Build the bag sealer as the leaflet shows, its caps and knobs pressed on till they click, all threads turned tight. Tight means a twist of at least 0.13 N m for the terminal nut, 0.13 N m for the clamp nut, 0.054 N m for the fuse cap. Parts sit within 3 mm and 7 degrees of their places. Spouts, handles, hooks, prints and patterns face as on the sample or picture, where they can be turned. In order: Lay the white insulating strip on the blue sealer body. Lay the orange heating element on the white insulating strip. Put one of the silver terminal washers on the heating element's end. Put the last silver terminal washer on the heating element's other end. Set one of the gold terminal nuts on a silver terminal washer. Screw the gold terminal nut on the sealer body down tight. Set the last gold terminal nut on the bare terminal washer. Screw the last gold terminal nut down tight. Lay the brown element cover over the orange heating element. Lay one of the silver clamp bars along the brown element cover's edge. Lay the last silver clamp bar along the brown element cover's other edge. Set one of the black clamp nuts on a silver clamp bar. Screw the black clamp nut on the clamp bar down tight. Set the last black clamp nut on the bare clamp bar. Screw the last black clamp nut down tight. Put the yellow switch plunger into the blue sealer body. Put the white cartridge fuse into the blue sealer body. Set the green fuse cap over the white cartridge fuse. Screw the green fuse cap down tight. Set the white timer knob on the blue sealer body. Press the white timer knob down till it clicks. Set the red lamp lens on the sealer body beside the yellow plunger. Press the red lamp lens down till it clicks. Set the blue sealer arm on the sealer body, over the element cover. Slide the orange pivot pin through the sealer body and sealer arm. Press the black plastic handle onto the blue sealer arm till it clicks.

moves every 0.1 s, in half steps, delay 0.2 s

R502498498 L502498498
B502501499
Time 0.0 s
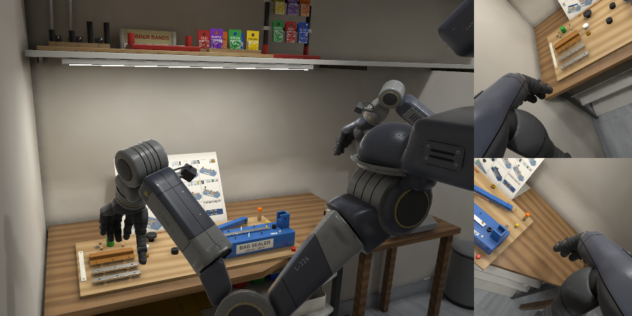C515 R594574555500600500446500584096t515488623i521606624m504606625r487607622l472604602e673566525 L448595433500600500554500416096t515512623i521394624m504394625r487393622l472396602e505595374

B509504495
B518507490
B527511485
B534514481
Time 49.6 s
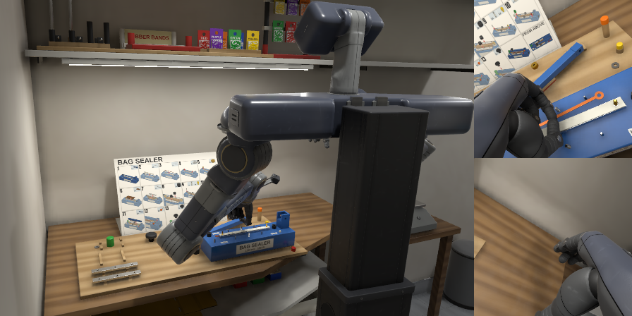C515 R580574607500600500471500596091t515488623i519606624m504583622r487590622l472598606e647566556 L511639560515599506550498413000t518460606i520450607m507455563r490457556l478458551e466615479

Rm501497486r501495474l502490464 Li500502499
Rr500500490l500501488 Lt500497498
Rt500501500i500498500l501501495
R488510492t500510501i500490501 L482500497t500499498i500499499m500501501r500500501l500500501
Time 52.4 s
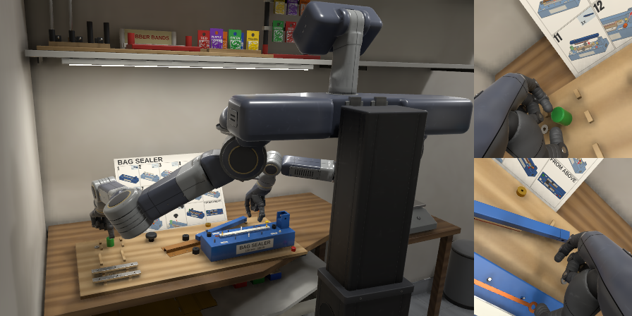C515 R521641582507598484459517590043t515507618i515586619m506544575r490540566l479539559e607592558 L394650555503600501543500410013t517472606i517434608m506456574r490459566l478461559e440589463

L474516497
L488510498
hold
hold
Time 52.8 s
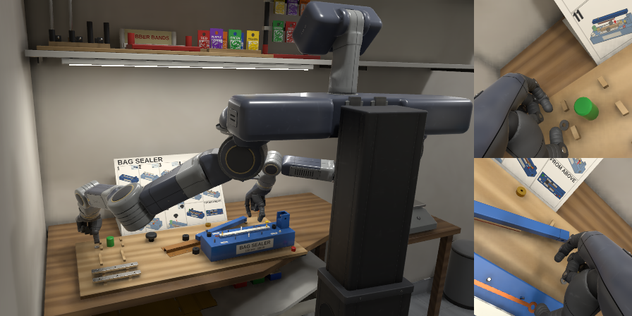C515 R521641582507598484459517590043t515507618i515586619m506544575r490540566l479539559e607592558 L384655555501600500542500409013t517472606i517434608m506456574r490459566l478461559e440589471

L504496498500500502500
hold
L502498498
R504498498
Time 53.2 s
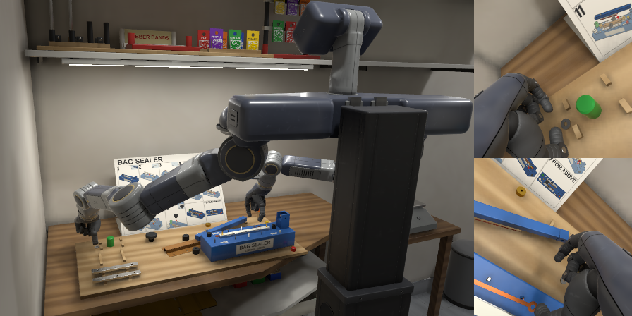C515 R521641582507599484459517590043t515507618i515586619m506544575r490540566l479539559e607592558 L383655555500600500542500409013t517472606i517434608m506456574r490459566l478461559e440589471

hold
hold
R502510500492500496500
R502522500486498491500
R502526500484498491500
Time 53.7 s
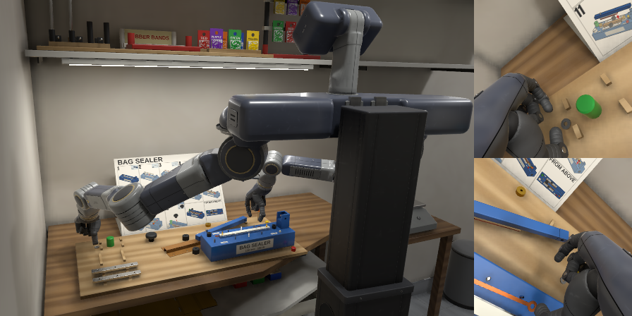C515 R521641582507598483459518589043t515507618i515586619m506544575r490540566l479539559e608592558 L383656555500600500542500409013t517472606i517434608m506456574r490459566l478461559e440589471

R502524500484500493500
R502518500
R502512498
R504506498
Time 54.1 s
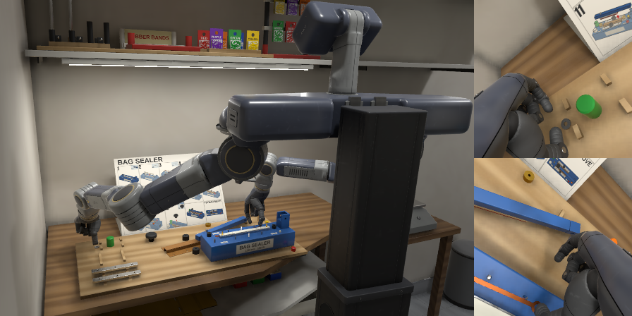C515 R521646582513595472460531586043t515507618i515586619m506544575r490540566l479539559e604592558 L383656555500600500542500409013t517472606i517434608m506456574r490459566l478461559e440589471

R504502498500500500500
hold
Rt500500501
R502502498
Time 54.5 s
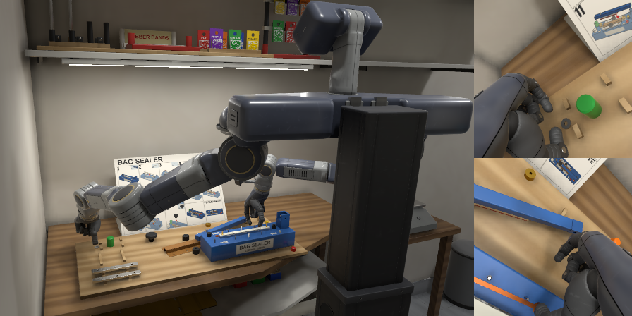C515 R521647582513595472460531586043t515507618i515586619m506544575r490540566l479539559e603592558 L383655555500600500542500409013t517472606i517434608m506456574r490459566l478461559e440589471

R500502494
R496504490
R491504486
R489504486t501501500
R485502483e484494503
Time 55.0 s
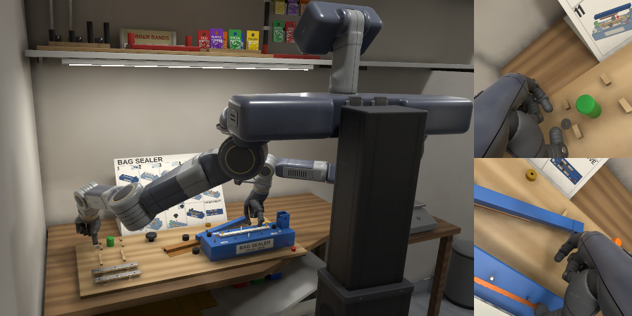C515 R521647581513595472460531586043t514507619i515586619m506544575r490540566l479539559e603592558 L383655555500600500542500409013t517472606i517434608m506456574r490459566l478461559e440589471

R481500483
R479500483t503501499
R477500483
R477500485
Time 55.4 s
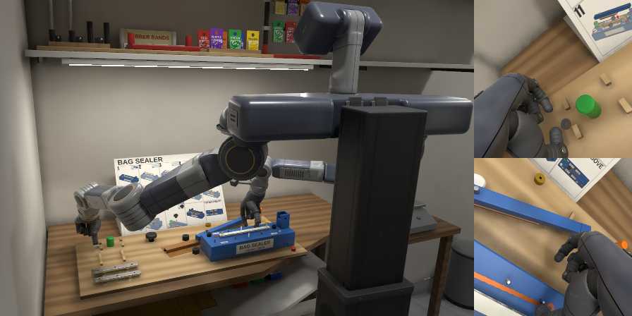C515 R517648578514595472460532586043t514507619i515586619m506544575r490540566l479539559e599591558 L383656555500600500542500409013t517472606i517434608m506456574r490459566l478461559e440589471

R476500487t502500500
R476500487
R478500487
R478500487502502500500
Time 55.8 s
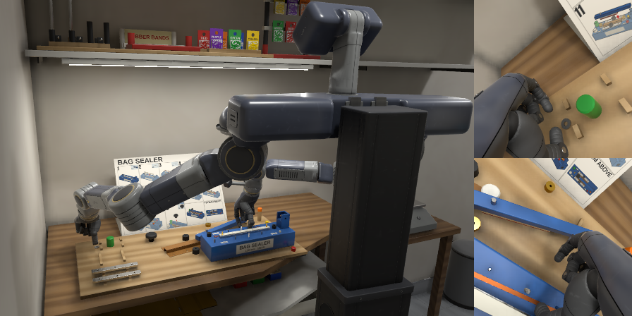C515 R511648575514595472460531586042t515508618i515586619m506544575r490540566l479539559e594591558 L383656555500600500542500409013t517472606i517434608m506456574r490459566l478461559e440589471

R477500485t501500500
R478500487500502502500
R482500489500504502500
R486500489t501499500
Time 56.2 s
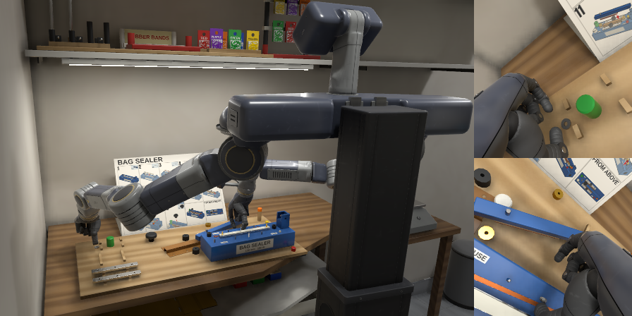C515 R506648573514595472461531586042t515508618i515586619m506544575r490540566l479539559e589590557 L383655555500600500542500409013t517472606i517434608m506456574r490459566l478461559e440589471

R490500494t501499501
R494500496
R500500496500502500500
Rt500501500
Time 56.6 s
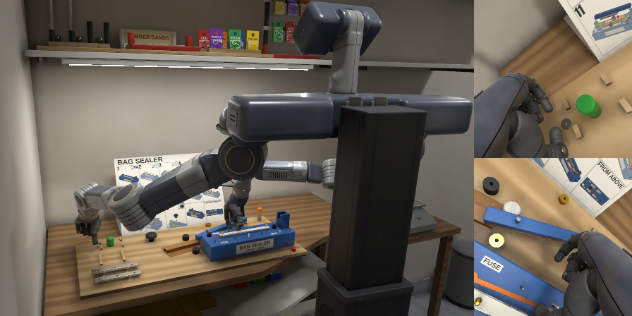C515 R502648571513595472462531587043t515507618i515586619m506544575r490540566l479539559e585590556 L383656555500600500542500409013t517472606i517434608m506456574r490459566l478461559e440589471

R502500498
hold
R502496500
R504490500
R506480500e504488508
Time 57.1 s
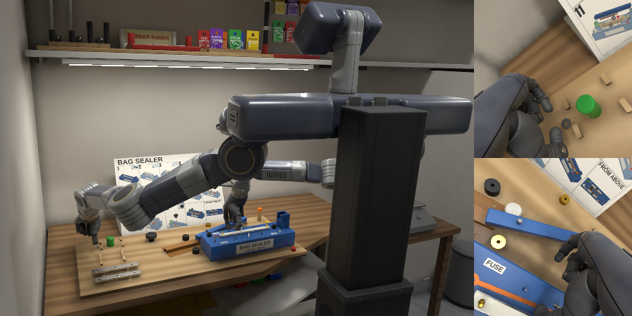C515 R501648571513595471463532587043t515507619i515586619m506544575r490540566l479539559e584590556 L383656555500600500542500409013t517472606i517434608m506456574r490459566l478461559e440589471

R510472502
R510478504
R506490500
hold
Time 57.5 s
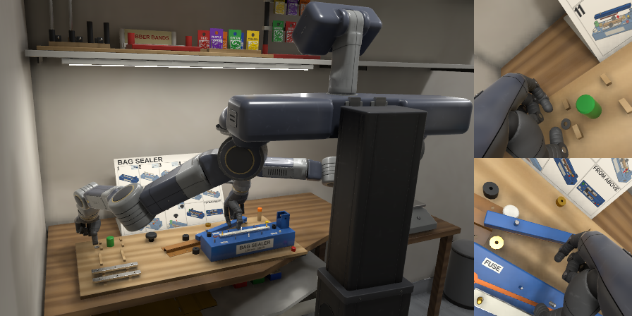C515 R502644571513595471463531587043t515507619i515586619m506544575r490540566l479539559e585588557 L383656555500600500542500409013t517472606i517434608m506456574r490459566l478461559e440589471

hold
R518492511502498502500t500499501i500502503
R533486525504498502500t500492505i500511506
R543490532506498502500t500487505i500513505
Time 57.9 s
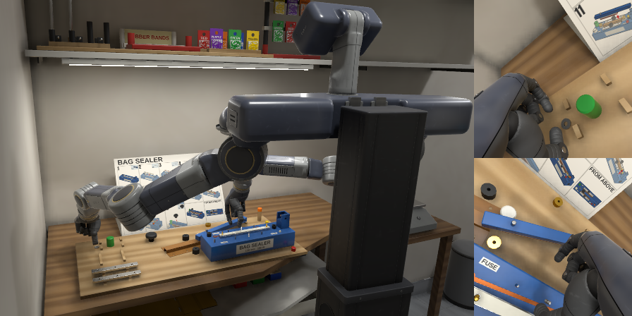C515 R503643571513595471463531587043t515507619i515586619m506544575r490540566l479539559e586588558 L383656555500600500542500409013t517472606i517434608m506456574r490459566l478461559e440589471

R547494532506498502500t500489504
R547496532504498502500t502493501e544500506
R543498532504498502500t500498500e540500505
R533502523504500502500e530504501
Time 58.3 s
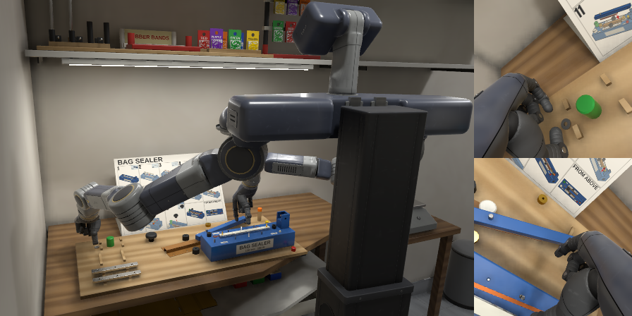C515 R511641578511596475461527588061t515495624i515600625m506544575r490540566l479539559e595589559 L383655555500600500542500409013t517472606i517434608m506456574r490459566l478461559e440589471

R523506515502500502500e520504499
R514504509
hold
hold
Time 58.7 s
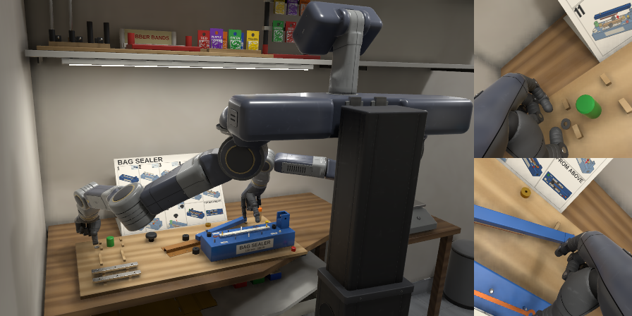C515 R518641584510597478460525588064t515493624i515600625m506544575r490540566l479539559e602589560 L383655555500600500542500409013t517472606i517434608m506456574r490459566l478461559e440589471

hold
R500498498514500507500
R500498498528500511500
R502502496528498511500 L504496498
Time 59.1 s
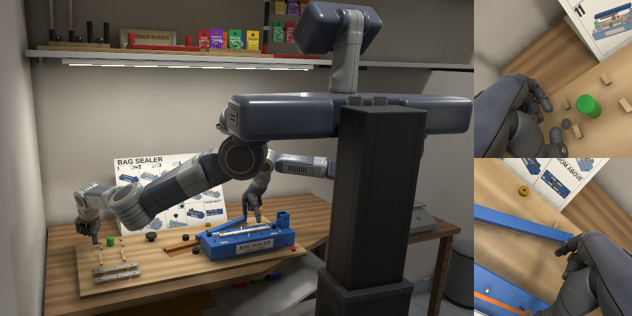C515 R518642585509597479459523588064t515493624i515600625m506544575r490540566l479539559e603590560 L383656555500600500542500409013t517472606i517434608m506456574r490459566l478461559e440589471

R500504496520498509500
R500508498512500506500
R502510498
hold
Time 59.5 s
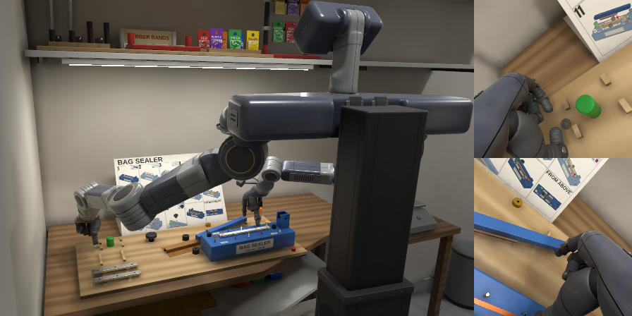C515 R517642585502600497458504590064t515493624i515600625m506544575r490540566l479539559e607593558 L383655555500600500542500409013t517472606i517434608m506456574r490459566l478461559e440589471

hold
hold
R500500494
R496500490
R493500486
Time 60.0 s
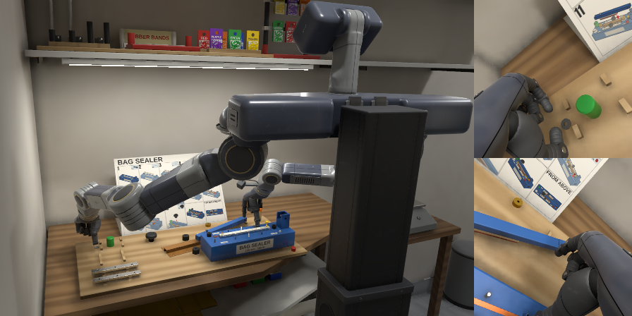C515 R517644585501600498458503591064t515493624i515600625m506544575r490540566l479539559e608594557 L383655555500600500542500409013t517472606i517434608m506456574r490459566l478461559e440589471

R489500484
R487500485
R484500489
R486500491e482492505
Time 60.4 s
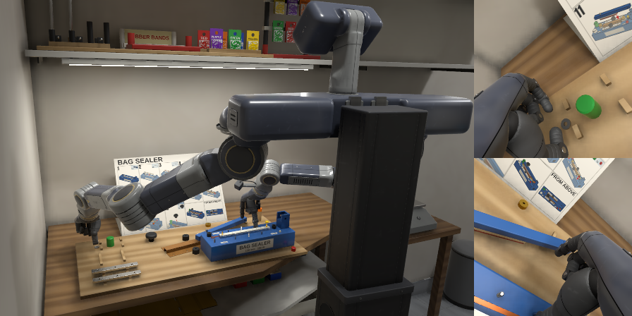C515 R515644582501600497458503591064t514493624i515600625m506544575r490540566l479539559e606595557 L383655555500600500542500409013t517472606i517434608m506456574r490459566l478461559e440589471

R488500492t501501501
hold
hold
R502500498
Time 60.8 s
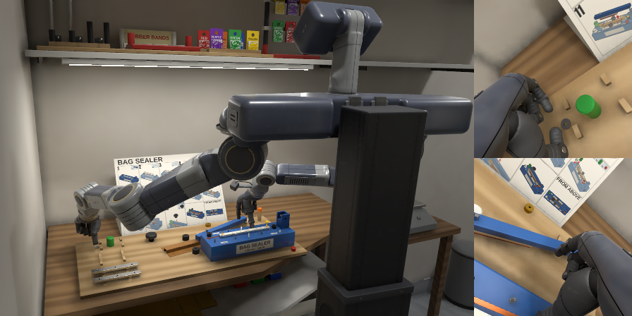C515 R512644580502600497458503591065t514492624i515600625m506544575r490540566l479539559e602594557 L383656555500600500542500409013t517472606i517434608m506456574r490459566l478461559e440589471

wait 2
R498500496
R492500494
R486500491t501502500
R484500491
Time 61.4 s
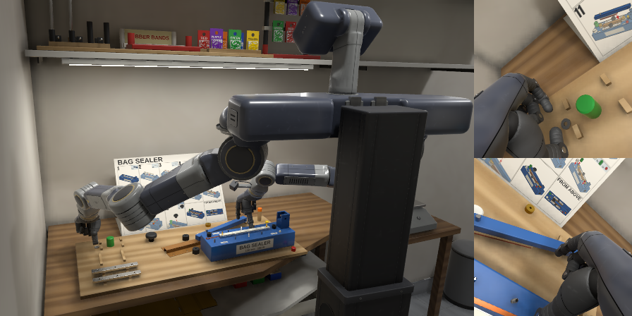C515 R511644580501600497458503591064t515493624i515600625m506544575r490540566l479539559e602594557 L383655555500600500542500409013t517472606i517434608m506456574r490459566l478461559e440589471

R480500489
R478500487
R478500487
R478500487500502500500t502501500
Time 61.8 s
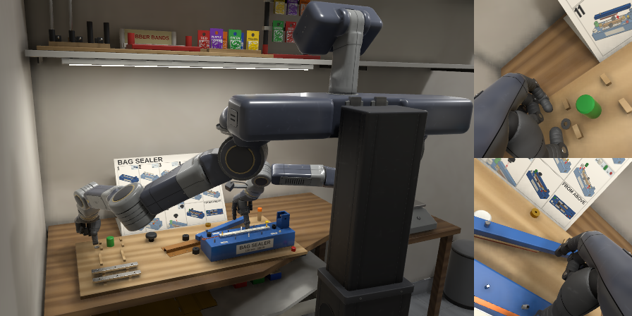C515 R507644578502600497458503591063t514494624i515600625m506544575r490540566l479539559e597593557 L383655555500600500542500409013t517472606i517434608m506456574r490459566l478461559e440589471

R480500487
R480500489502502502500t502501501
R484500491502504502500
R488500492
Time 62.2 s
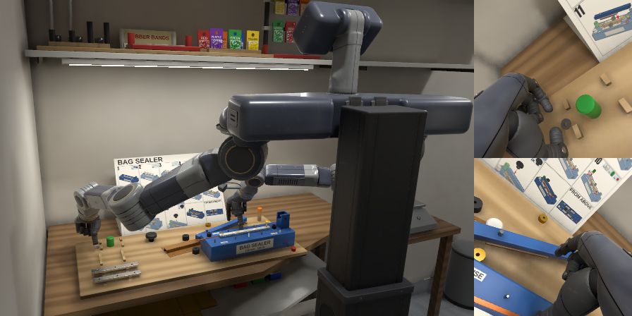C515 R502644575502600497458504591063t515494624i515600625m506544575r490540566l479539559e592593556 L383655555500600500542500409013t517472606i517434608m506456574r490459566l478461559e440589471

R494500494
hold
hold
hold
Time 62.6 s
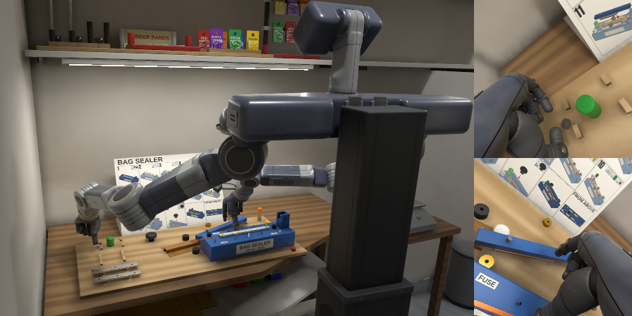C515 R499644574501600497460503592064t515493625i515600625m506544575r490540566l479539559e589593555 L383655555500600500542500409013t517472606i517434608m506456574r490459566l478461559e440589471

hold
Rt501501500
R502500498t500503500i500495501
R502490500t499510499i500488497e498490506
R502478498500500502500t499511498i500487495
R500472494498502504500t499511494i500489489
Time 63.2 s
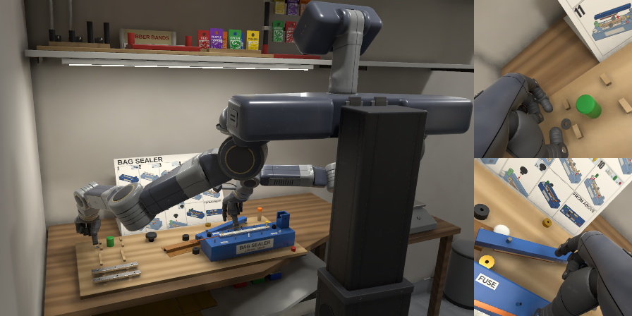C515 R499644574501600497460503592063t516494625i515599625m506544575r490540566l479539559e588593555 L383655555500600500542500409013t517472606i517434608m506456574r490459566l478461559e440589471

R497474486498502506500t500511487i501489484
R493482480498500506500t501511485i502490488
R491488476498500506500t501511487i501490493
R489492474498500506500t501512494i501490499
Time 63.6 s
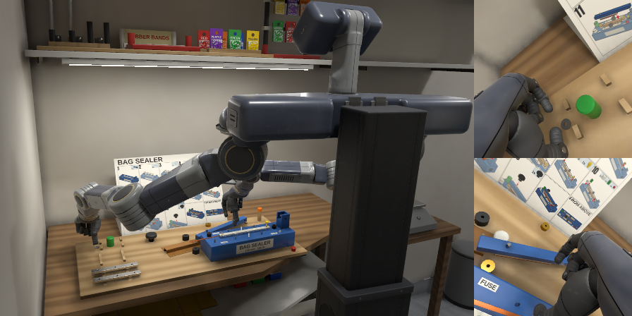C515 R498639573499600496461503592039t515509619i515581614m506544575r490540566l479539559e589591557 L383656555500600500542500409013t517472606i517434608m506456574r490459566l478461559e440589471

R489494474498500506500t501511498i501488500
R489496474498500506500t501511499i501490500
R489498474498500508500i501495500
R489498474498500508500i501497500
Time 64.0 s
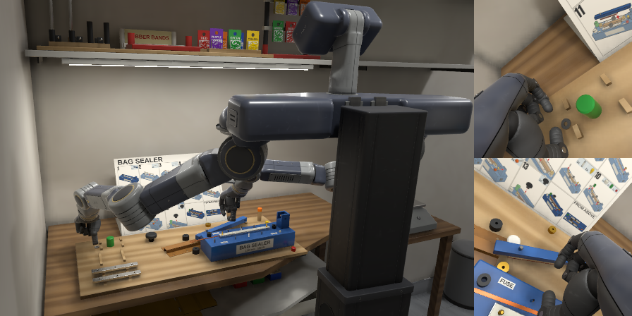C515 R495637567494600494460503592018t516523607i517568608m506544575r490540566l479539559e587592556 L383655555500600500542500409013t517472606i517434608m506456574r490459566l478461559e440589471

R489500474498500506500t500502500i500497499
R489502474498500506500t501506496i502487493m500500498r500501498l500501499e490500496
R489502474498502506500t501502500i500499500m500500499r500501500l500501500
R491504476498500506500t501506498i501495498m500500499r500500499l500500499
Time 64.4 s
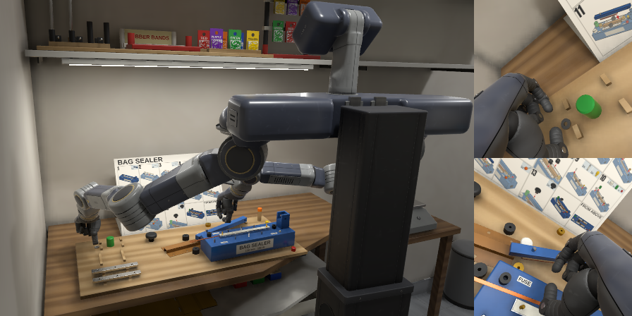C515 R492637562489599492460503592007t517531606i518562608m506544575r490540566l479539559e586594554 L383655555500600500542500409013t517472606i517434608m506456574r490459566l478461559e440589471

R491506474498500506500t500499502i499507503m500500501r500500501l500500501
R489508476498500506500
R491512478498500506500i499505502
R495516482498500506500
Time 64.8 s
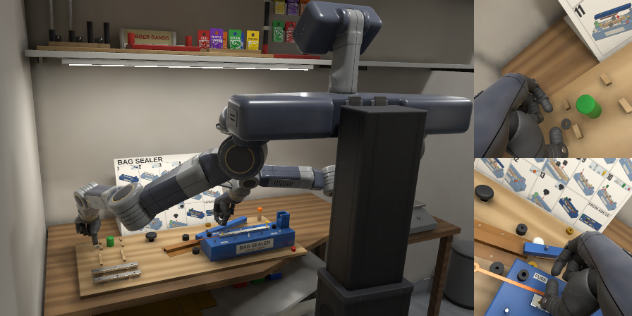C515 R489638556485598491461503592000t518536605i519556606m507544574r490540565l478539559e584595552 L383656555500600500542500409013t517472606i517434608m506456574r490459566l478461559e440589471

R497516486498500506500
R500510494
Rt500499500
hold
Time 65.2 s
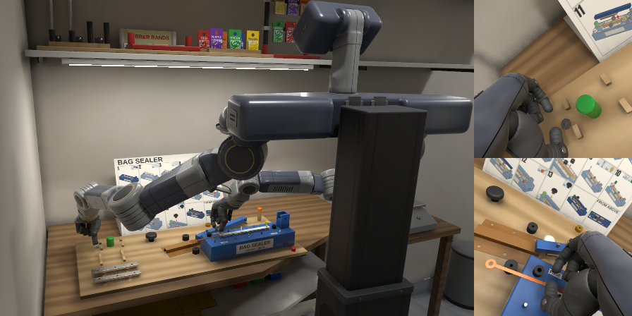C515 R486641552481598489461503592004t518534606i518561608m507544574r490540566l478539560e584598550 L383656555500600500542500409013t517472606i517434608m506456574r490459566l478461559e440589471

R502498498
R502500498
R500512500
R500526502
R500528500500498502500e502506498
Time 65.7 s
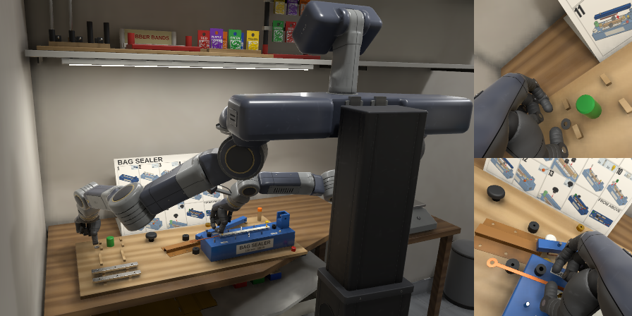C515 R486642552480597489461503592005t518533606i518561608m507544574r490540566l478539560e584598550 L383656555500600500542500409013t517472606i517434608m506456574r490459566l478461559e440589471

R502524498e502504498
R504514498
hold
hold
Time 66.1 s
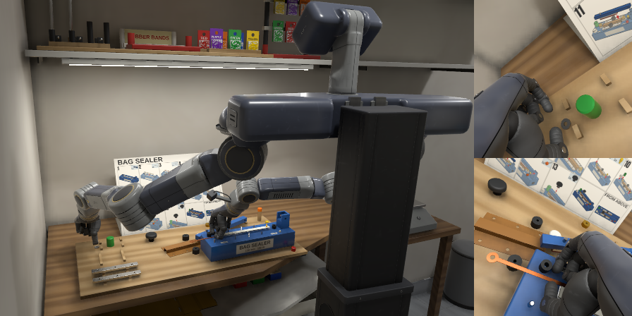C515 R486648552480597489460502592005t518533606i518561607m507544574r490540566l478539560e585599549 L383655555500600500542500409013t517472606i517434608m506456574r490459566l478461559e440589471

Rt499504501i500496501
hold
hold
Rt500502500i500496500
Ri500496500
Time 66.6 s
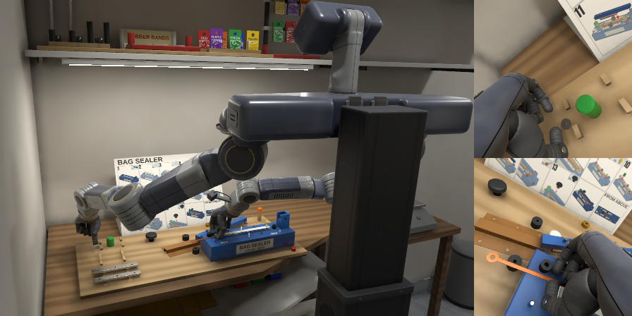C515 R486648552479597489460502592000t517536606i518558607m507544574r490540566l478539560e585600549 L383655555500600500542500409013t517472606i517434608m506456574r490459566l478461559e440589471

Rt500499500i500496500
Rt500496501i500496501
Rt500499500i500500501
Rt500502499i500499499m500500498r500500498l501500498
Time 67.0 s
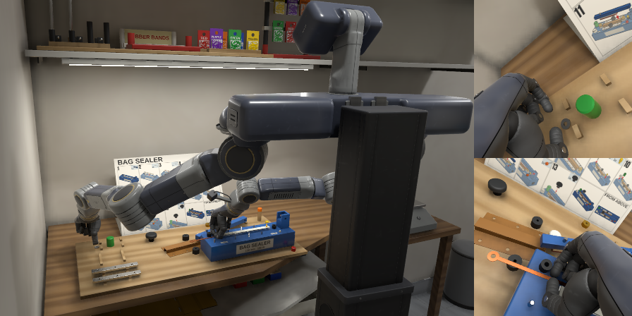C515 R486648552480597489460502592000t518538606i519554607m507543574r490540566l478539560e585600549 L383656555500600500542500409013t517472606i517434608m506456574r490459566l478461559e440589471

Rt501505498i501497498m500500497r500500497
Rm500500497l501500497
Rt500504499m500500497r500500497
R502504498i500497499m500500497r500500497l501500498
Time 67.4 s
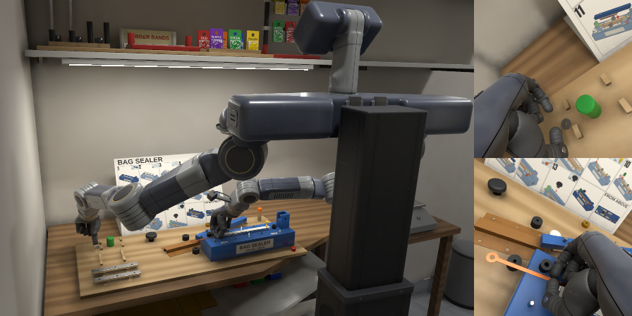C515 R486648552480597489460502592000t518537605i519553607m507544573r490540565l479539558e585600549 L383655555500600500542500409013t517472606i517434608m506456574r490459566l478461559e440589471

Rm500500497r500500497l501500498
hold
Rm500500497r500500497l500500498
hold
Rm500500497r500501497l500500498
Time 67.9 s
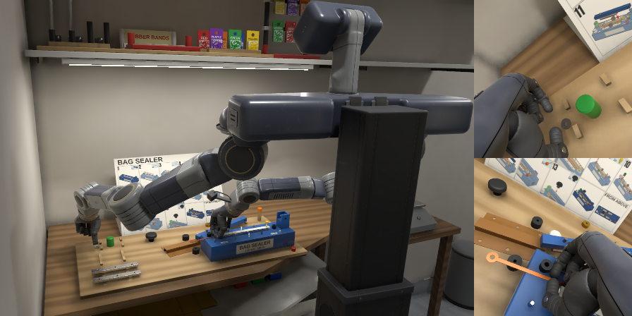C515 R486648552480597489460502592000t517537605i519553607m507544568r490540561l479539555e585600549 L383655555500600500542500409013t517472606i517434608m506456574r490459566l478461559e440589471

R504502498
R504490498m500501497l500501498
R504470498
R518456505500502498500t501503499r499501499
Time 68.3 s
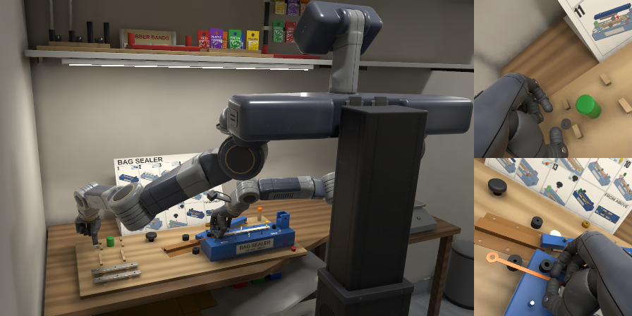C515 R486648552480597489460502592000t518537606i519553607m507544565r490541558l479540553e585600549 L383655555500600500542500409013t517472606i517434608m506456574r490459566l478461559e440589471

R550458514502504496500t500502499i500498499m500500502r499501500l500501501e531492517
R573466521502506496500m500499503r500501502l500500502e551498518
R581478523502506494500m500499504e560502512
R575488523502504494500r500500502e558504506
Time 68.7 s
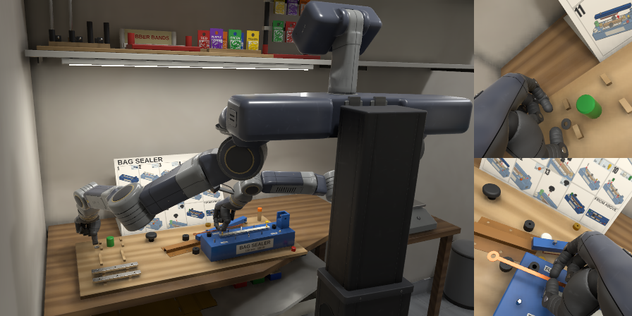C515 R491640554481598490461502592000t518537606i519553607m507545563r490542557l479541552e588598551 L383656555500600500542500409013t517472606i517434608m506456574r490459566l478461559e440589471

R563494518502502494500t501503499i501497499e550506502
R550500512502502496500i500498499m500501500e538506499
R534506507502502498500t500502499
R520506505500502498500l501500501
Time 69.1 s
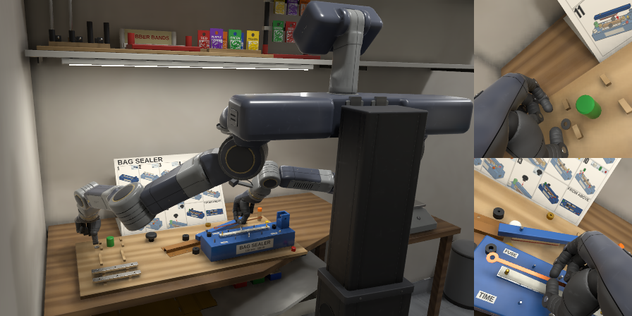C515 R507637559484598492465502593000t517537606i519553607m507544567r490542559l478540554e601599553 L383655555500600500542500409013t517472606i517434608m506456574r490459566l478461559e440589471

R510502502m500500501
Rr500500501
hold
hold
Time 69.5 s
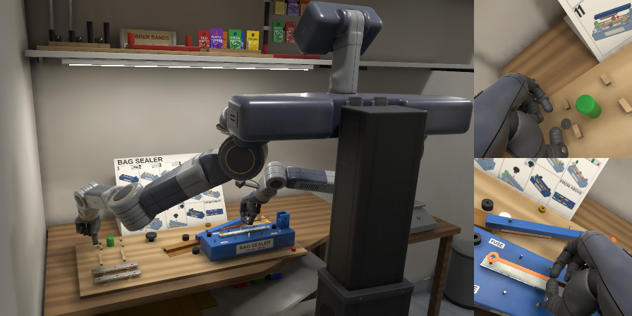C515 R512638561486599493466502594000t517537606i519553607m507544567r490542560l479540554e605600552 L383655555500600500542500409013t517472606i517434608m506456574r490459566l478461559e440589471

R500504498502500498500
R500508496502500496500
R500506498502500496500
hold
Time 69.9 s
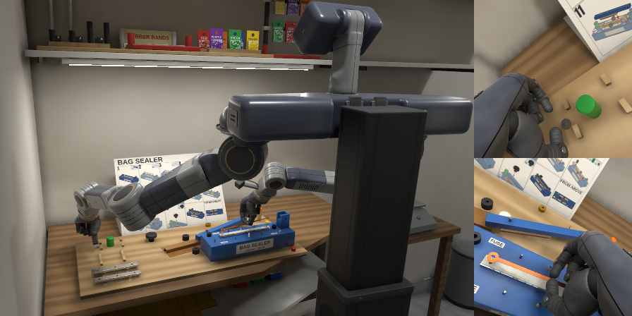C515 R511639560487599493466502594000t517537606i519553607m507544568r490542560l479540555e605600552 L383655555500600500542500409013t517472606i517434608m506456574r490459566l478461559e440589471

R502498498
hold
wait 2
R502500500498500504500
R504502500496498508500
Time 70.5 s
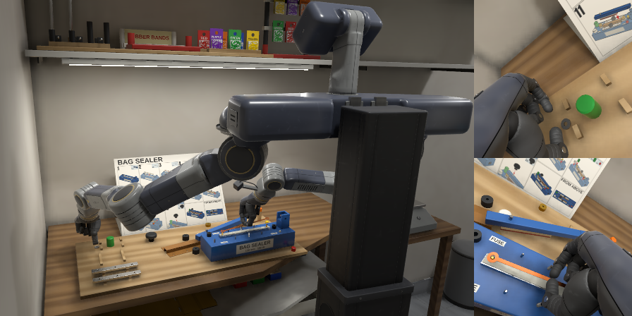C515 R511640560488599494466502594000t517537606i519553607m507544568r490542560l479540555e604600553 L383655555500600500542500409013t517472606i517434608m506456574r490459566l478461559e440589471

R504506500
R502510500
R502512500t500503498i500498500
R502512498
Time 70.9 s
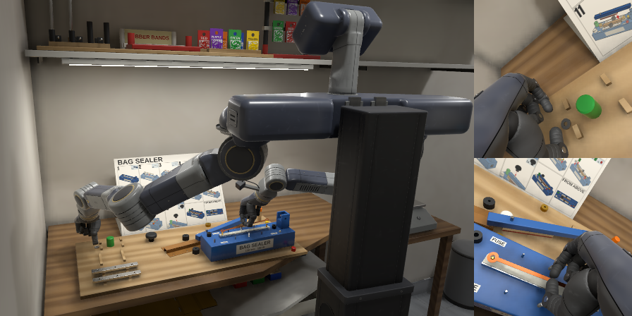C515 R511640560485599492465502594000t517537606i519553607m507544568r490542560l479540555e606601552 L383655555500600500542500409013t517472606i517434608m506456574r490459566l478461559e440589471

R502508498
hold
hold
hold
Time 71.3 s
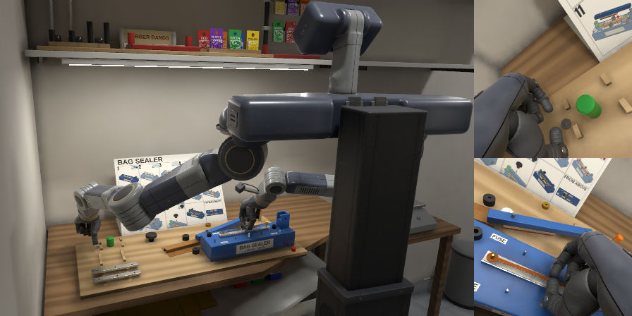C515 R511643561485599492465502594000t517537606i519553609m507544568r490542560l479540555e606602551 L383656555500600500542500409013t517472606i517434608m506456574r490459566l478461559e440589471

R504498498
R506500498
R506502500498500504500
R504504500496500510500
